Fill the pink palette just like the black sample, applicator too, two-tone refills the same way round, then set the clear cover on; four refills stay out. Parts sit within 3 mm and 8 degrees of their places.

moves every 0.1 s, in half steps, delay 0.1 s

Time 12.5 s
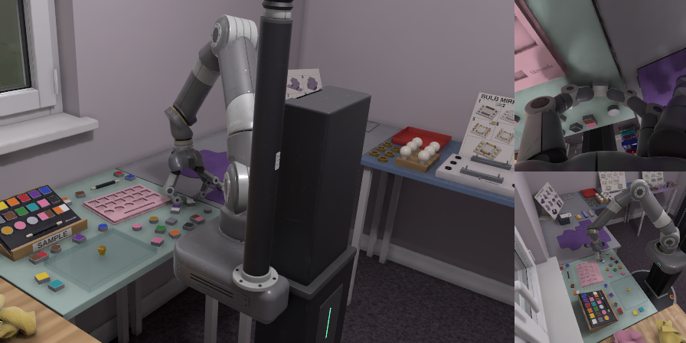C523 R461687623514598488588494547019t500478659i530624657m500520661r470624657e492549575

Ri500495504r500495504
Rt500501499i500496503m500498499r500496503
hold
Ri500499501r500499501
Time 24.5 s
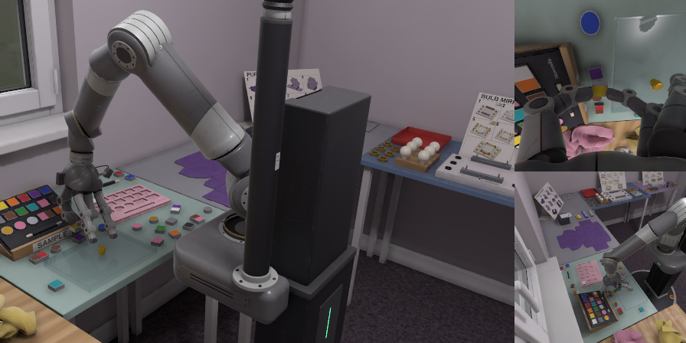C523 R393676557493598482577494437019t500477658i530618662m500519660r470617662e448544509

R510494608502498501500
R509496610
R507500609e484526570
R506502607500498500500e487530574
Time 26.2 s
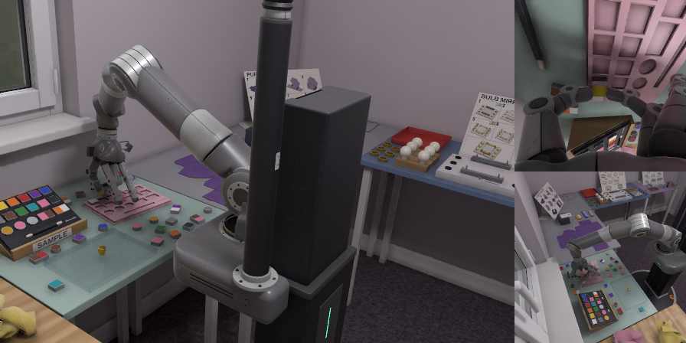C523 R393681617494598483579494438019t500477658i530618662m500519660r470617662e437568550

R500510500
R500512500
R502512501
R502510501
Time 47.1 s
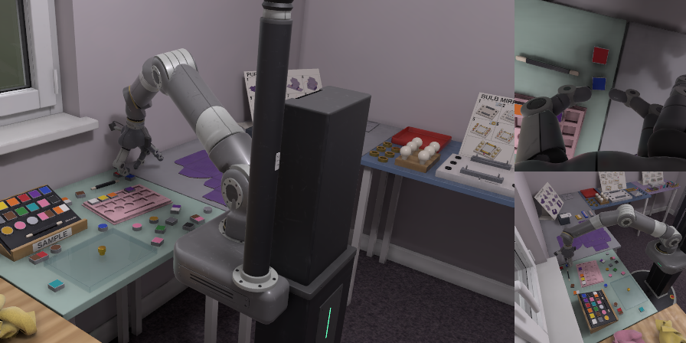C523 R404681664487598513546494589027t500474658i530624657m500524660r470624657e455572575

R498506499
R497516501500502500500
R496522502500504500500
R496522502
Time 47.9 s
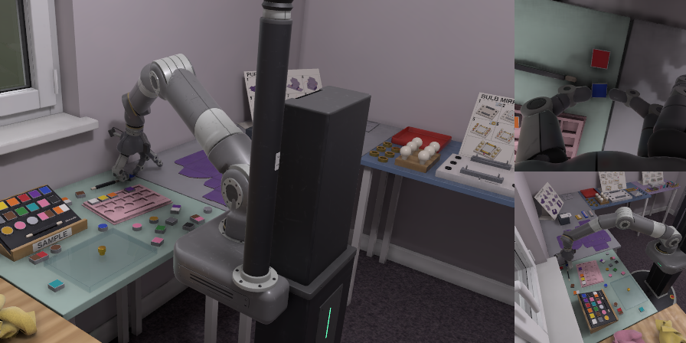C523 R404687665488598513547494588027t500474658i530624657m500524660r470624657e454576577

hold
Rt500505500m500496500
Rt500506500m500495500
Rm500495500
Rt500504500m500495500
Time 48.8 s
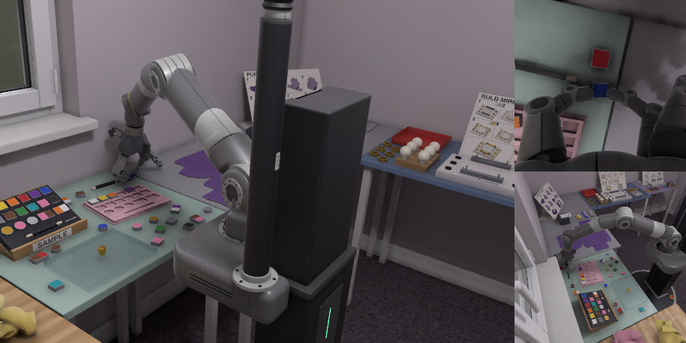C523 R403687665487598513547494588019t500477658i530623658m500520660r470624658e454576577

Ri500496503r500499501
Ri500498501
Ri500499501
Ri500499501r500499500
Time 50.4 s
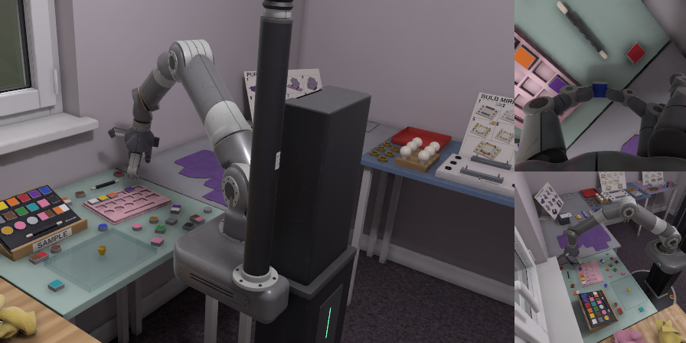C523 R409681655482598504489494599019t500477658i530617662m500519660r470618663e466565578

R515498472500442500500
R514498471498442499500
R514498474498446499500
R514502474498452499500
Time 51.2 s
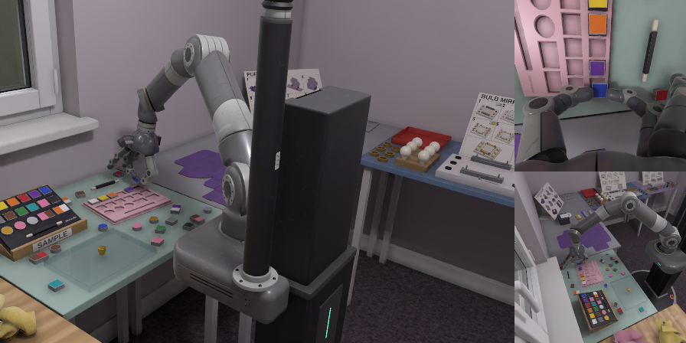C523 R414680643484598491425494566019t500477658i530617662m500519660r470618663e475562581

hold
hold
R501504498
R501510498
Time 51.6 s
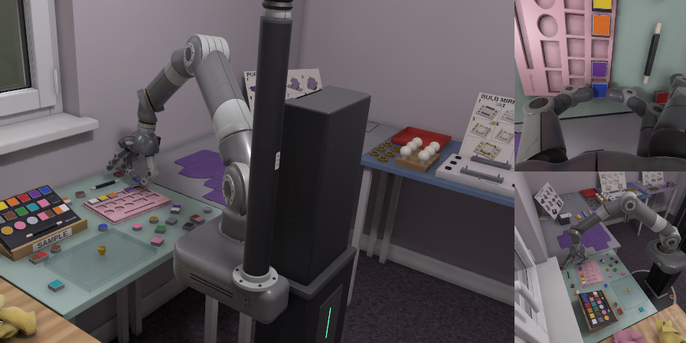C523 R414681643485598491424494565019t500477658i530617662m500519660r470618663e475562580

R500512500
R500512500
R500510500
R500510500
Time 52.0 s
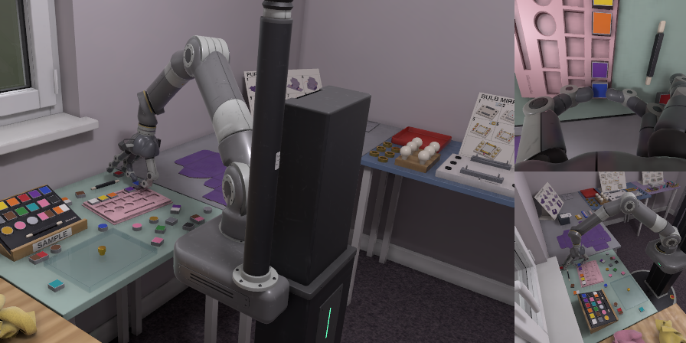C523 R415683643485598491424494565019t500477658i530617662m500519660r470618663e474563581

R500510500
R501508498m500499500
hold
R500502500t500499500m500501500
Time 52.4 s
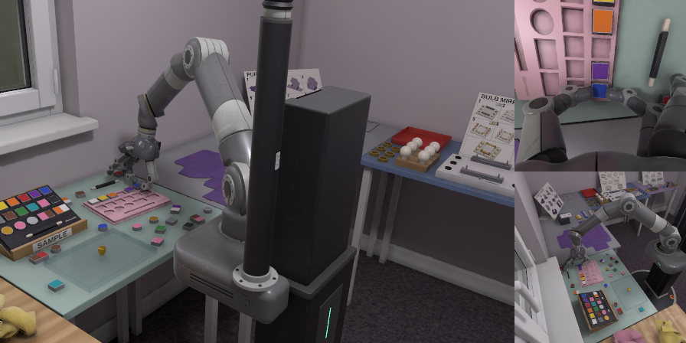C523 R415685643485598491424494565019t500477658i530617662m500519660r470618663e474564582

Rt500498500m500502500
hold
Rt500499500i500503498m500502500r500503497
Ri500505496r500505496
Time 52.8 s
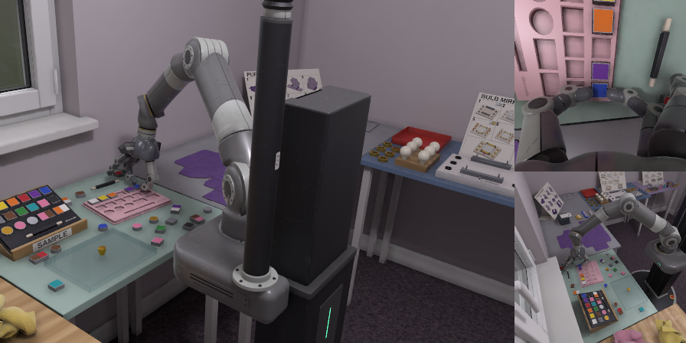C523 R415685643485598491424494565022t500475658i530617662m500521660r470618663e474564582

Ri500505496r500505495
Ri500504497r500504497
Ri500503498
Rr500504496
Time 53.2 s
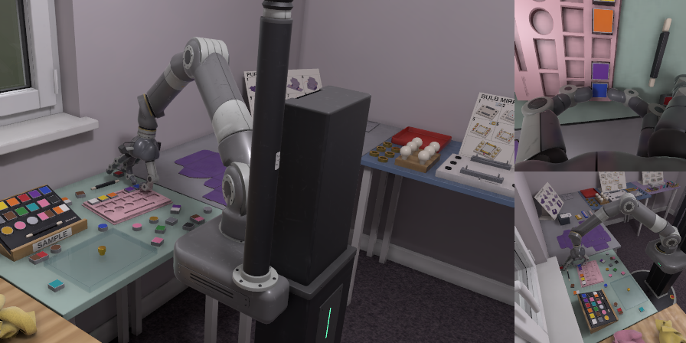C523 R415685643485598491424494565023t500475658i530623658m500522660r470621660e474564582

R500498500r500503497
R502488501r500503497
R506478499500498500500t500497500m500503500r500504496
R520474475504494498500
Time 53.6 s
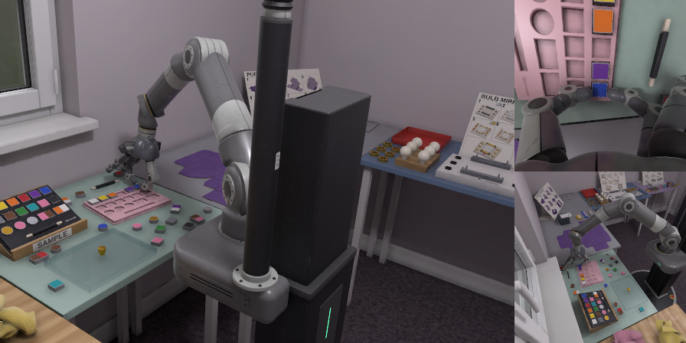C523 R415684643485598491424494565024t500475658i530625657m500522660r470622660e474563582

R536478447506490494500m500503500
R546482427510486492500t500499500
R551488419511482490500
R553492415512478489500
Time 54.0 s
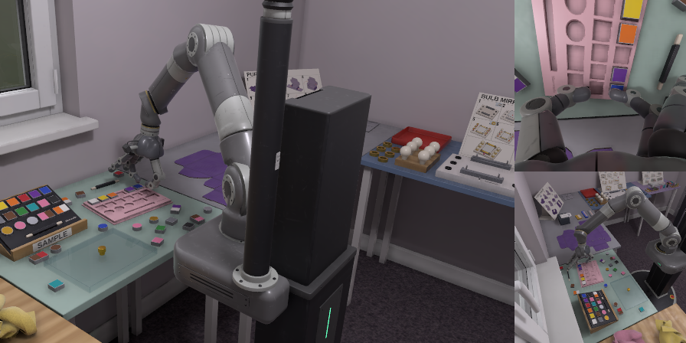C523 R422680633488599495420494559029t500473658i530625657m500525660r470622660e478552573

R555494416512478489500
R555498416514478490500
R556500415514476490500
R556500415514478490500
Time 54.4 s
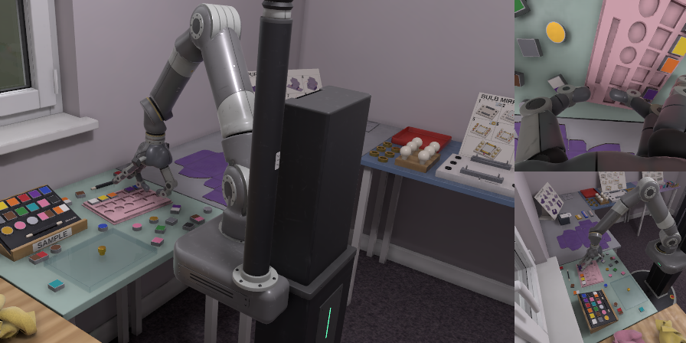C523 R434679615495600504411494544030t500472658i530625657m500525660r470622660e481540558

R555502416515478491500
R552506421513480491500
R544506431509484494500
R531508451507492497500
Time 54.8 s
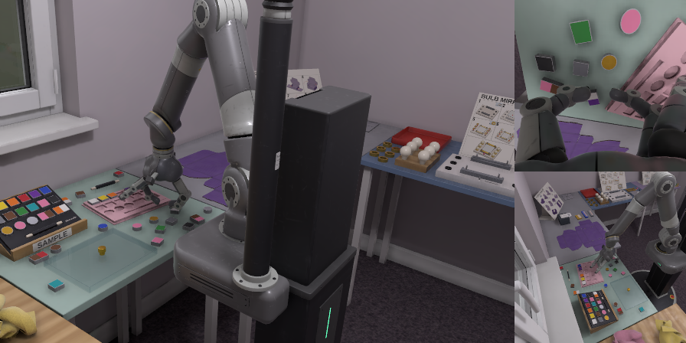C523 R446679596500599515404496528030t500472658i530625657m500525660r470622660e485531543

R521508471504496498500
R508504486
hold
hold
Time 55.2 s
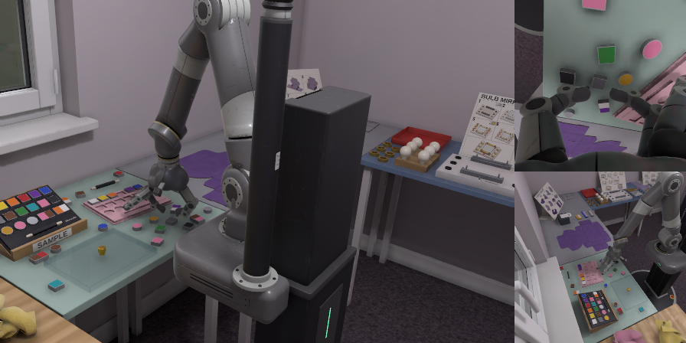C523 R451681589500598518403496523030t500472658i530625657m500525660r470622660e486529537

hold
R502508501
R501516503
R501522503
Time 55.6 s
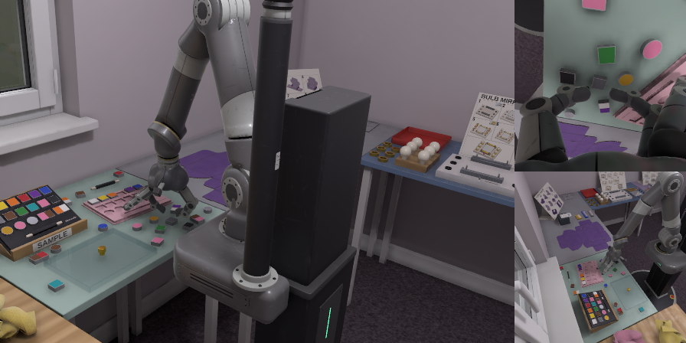C523 R451681589501598518403496524030t500472658i530625657m500525660r470622660e485529538

R501524503
R501518503
R499512502
R500506500
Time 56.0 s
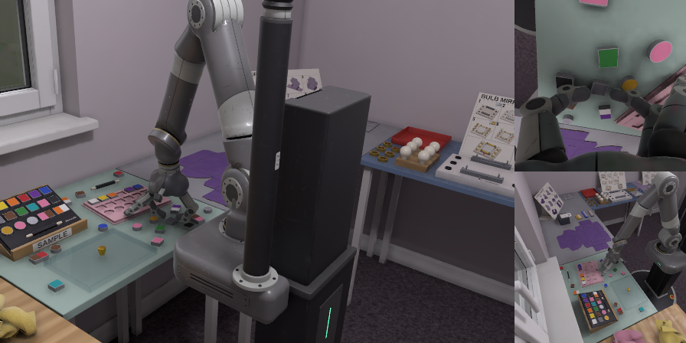C523 R451686590501598518403497524030t500472658i530625657m500525660r470622660e482531541

hold
hold
Rt500505500m500496500r500503497
Rt500506500m500495500
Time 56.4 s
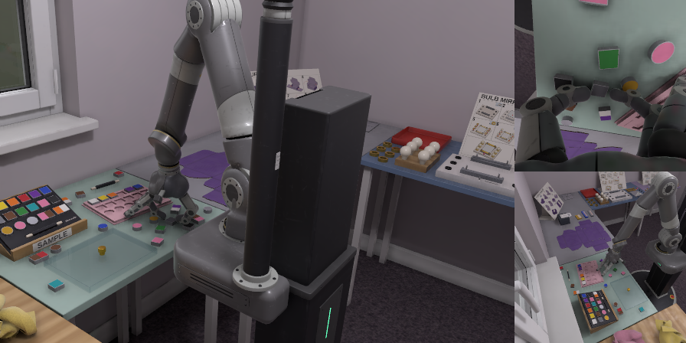C523 R451687590501598518403497524030t500472658i530625657m500525660r470622660e481532542

Rm500495500
Rt500503500m500495500
Rt500502500m500495500
Rt500498499m500499499
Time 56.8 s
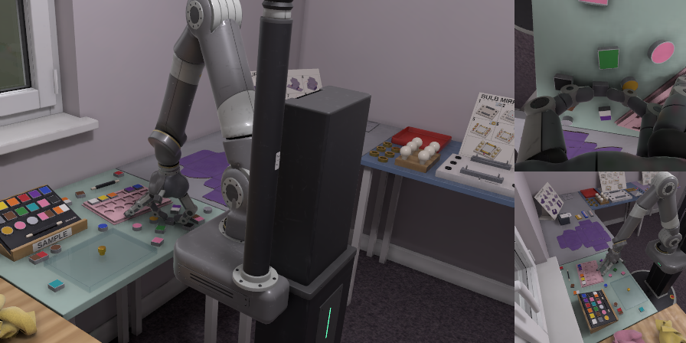C523 R451686590501598518403497524019t500477658i530625657m500520661r470621660e481532542

Rt500499499i500498501m500499498r500502498
Rt500501499i500497502m500497499r500501499
Ri500497502r500501499
Ri500497503
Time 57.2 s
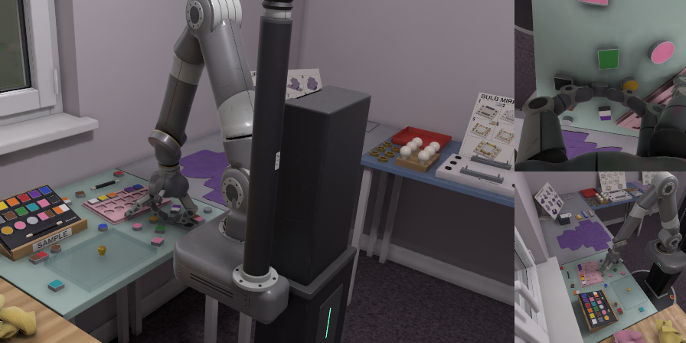C523 R451687590501598518403497524019t500476658i530622659m500519660r470619662e481532542

Ri500497503m500498499r500502498
Rr500502498
hold
hold
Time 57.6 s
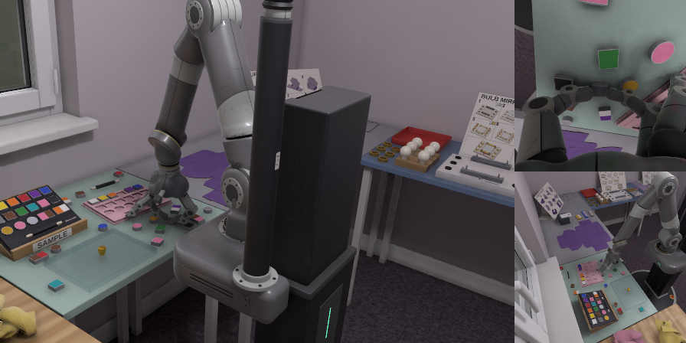C523 R451687590501598518403497524019t500477658i530619662m500519661r470617664e481532542

R500498500
R500494500
R499482497
R492474497500502500500
R462474507500508500500
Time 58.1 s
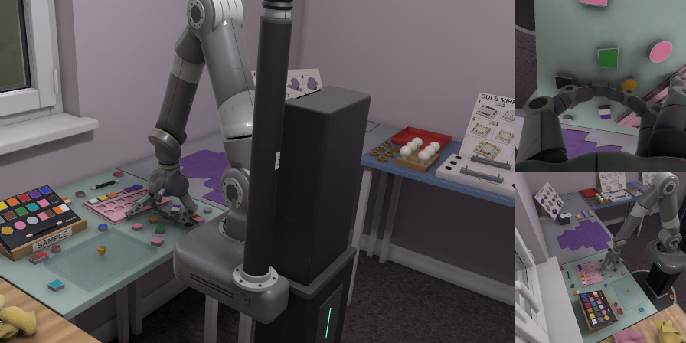C523 R451685590501598518403496524019t500477658i530619662m500519661r470617664e483531540

R428480516498514499500
R405486523498520499500
R399490526500524500500
R399494526500526500500
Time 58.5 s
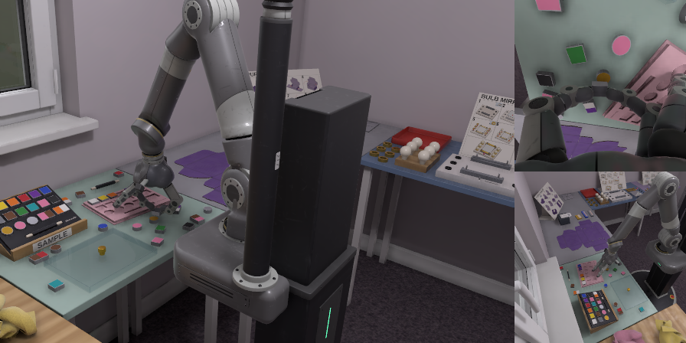C523 R437680593503598517406497533019t500477658i530619662m500519661r470616664e478532541

R397496525500526500500
R396498527502526501500
R399500526501526503500
R404504525501524503500
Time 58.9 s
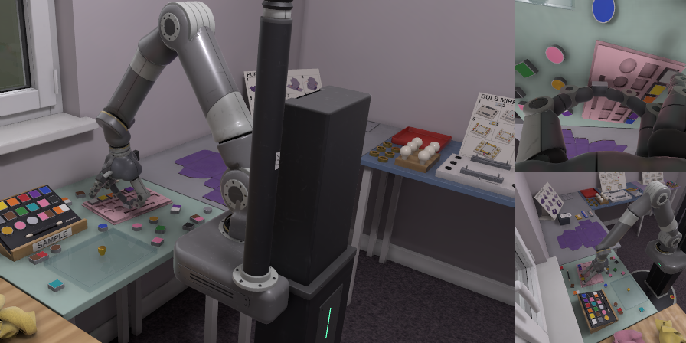C523 R415679598507598516415498552019t500477658i530619662m500519661r470616664e464540545

R415506522502520501500e450546520
R438508516502512501500
R463508510
R485502505
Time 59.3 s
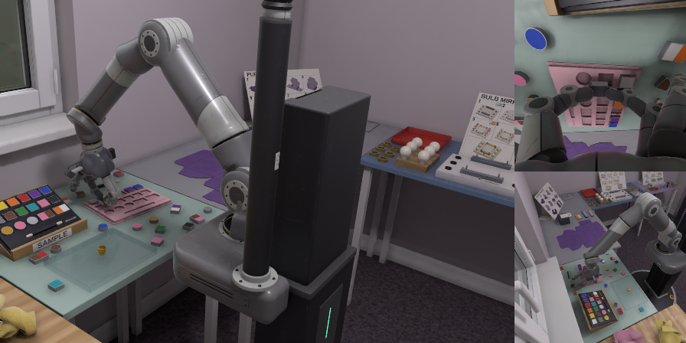C523 R397680603509598515424498565019t500477658i530619662m500519661r470617664e453550549

R494500501502500501500
hold
hold
R503504499
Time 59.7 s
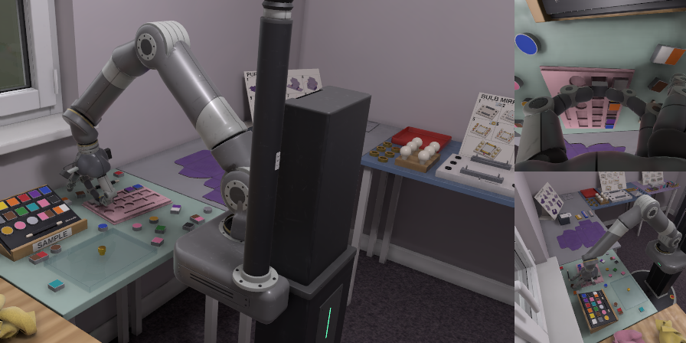C523 R394681604509598516424497565019t500477658i530619662m500519661r470617664e452551549

R503510499
R500512500
R499512502
R500510500
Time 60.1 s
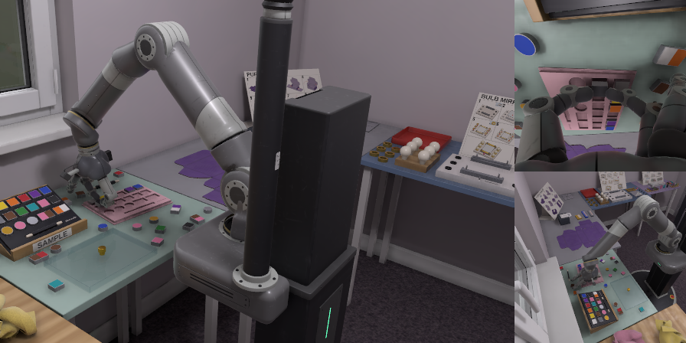C523 R395683604509598516424496565019t500477658i530619662m500519661r470617664e451552549

R500510500
R500508500
R500508500t500501500r500503497
Rt500501500m500499500r500501499
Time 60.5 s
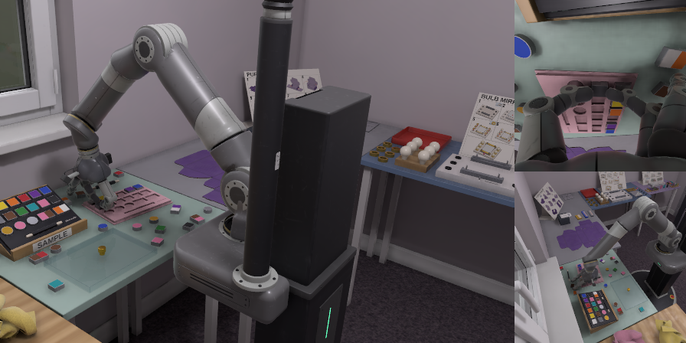C523 R394685604509598516424496565019t500477658i530619662m500519660r470617664e451553550

R500502500t500499500m500501500r500501500
Rt500498500m500503500
Rt500497500
Rt500499500r500500501
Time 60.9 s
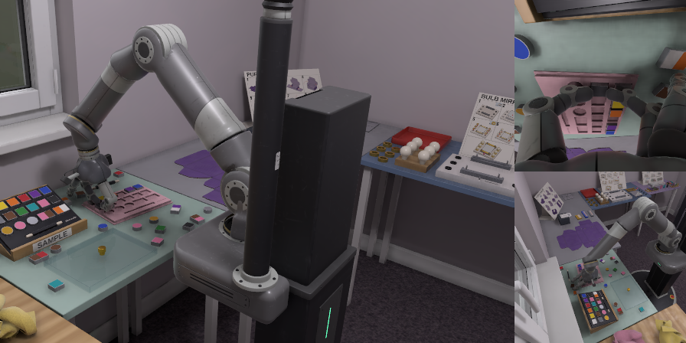C523 R394685604509598516424496565021t500476658i530619662m500520660r470615665e450553550

Rr500498502
Rr500499500
Rr500502498
hold
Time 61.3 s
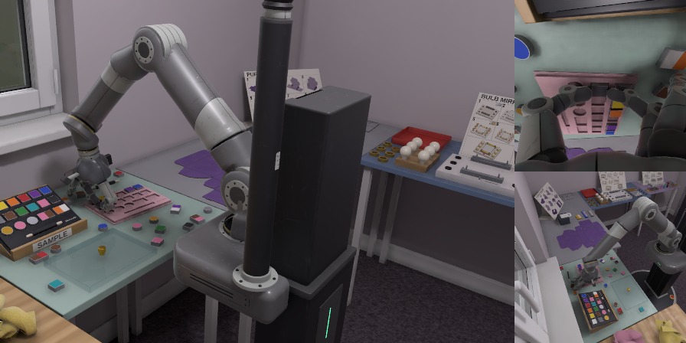C523 R394685604509598516424496565023t500475658i530619662m500521660r470613666e450553550

hold
R498488499m500501501
R497476501500498500500t500498500m500503501
R495474523500480500500i500502498m500503500r500507494
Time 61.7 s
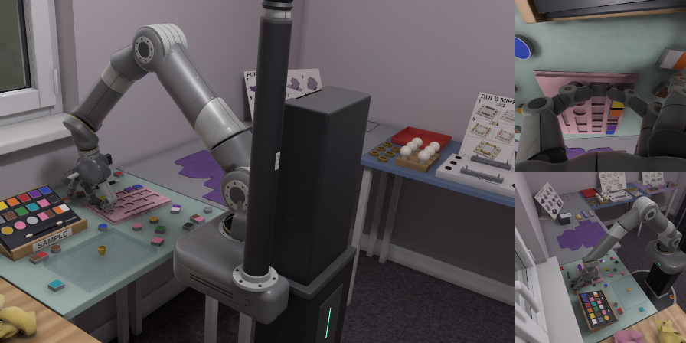C523 R394684604509598516424496565024t500475658i530619662m500522661r470612668e451553550

R491484549500462500500t500499500i500504496r500506496
R482492555499448502500i500505496r500512490
R474494545499440502500i500504497r500510492
R469494537502438501500i500502498r500507494
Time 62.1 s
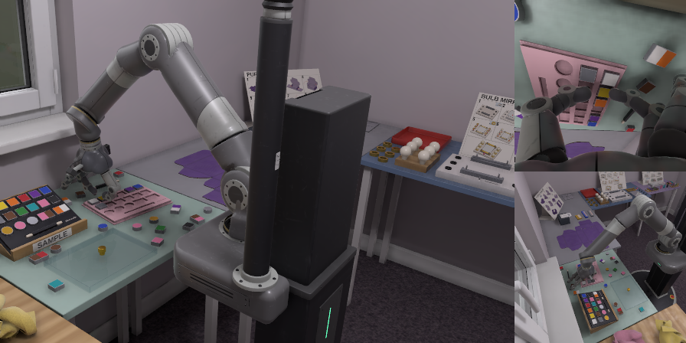C523 R392680612504598517410496543028t500473658i530622659m500524661r470617664e454553554

R466496535501436503500r500503497
R463500533499436502500i500501499r500502498
R461500532499438502500i500505496
R456502525501442503500i500505496
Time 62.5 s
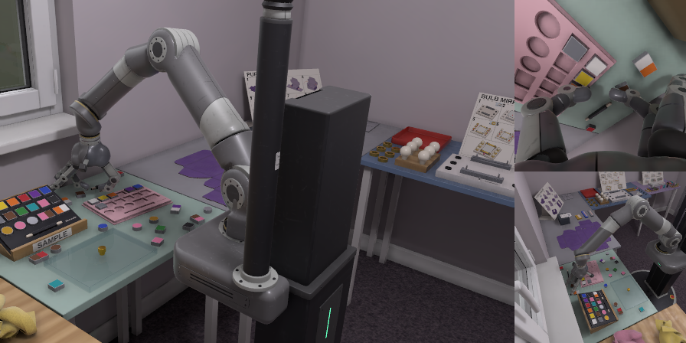C523 R384680620495598517400496495028t500473658i530621660m500525661r470624658e457557563

R455502519501448503500i500502498
R461504509501464503500
R470504503499480502500
R482502498i500502498
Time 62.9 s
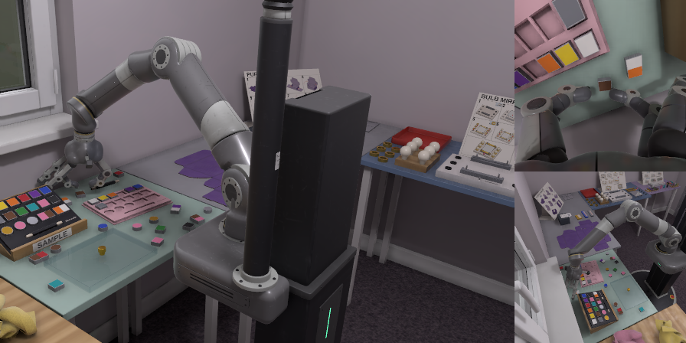C523 R375680624488598513409495459028t500473658i530623658m500525661r470625657e457564570

Ri500503497
R500500500502500501500
hold
hold
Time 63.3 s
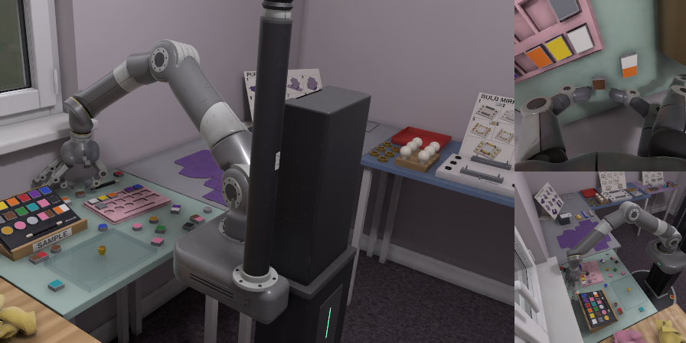C523 R372681624488598513411494455028t500473658i530622659m500525661r470625657e456565571

R500508500
R499516502
R498522503
R498522503
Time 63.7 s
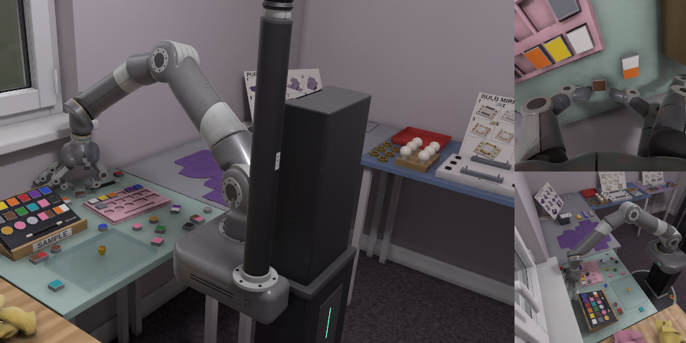C523 R372682624487598513411494455028t500473658i530622659m500525661r470625657e455566571

R498518503
R499512502
hold
hold
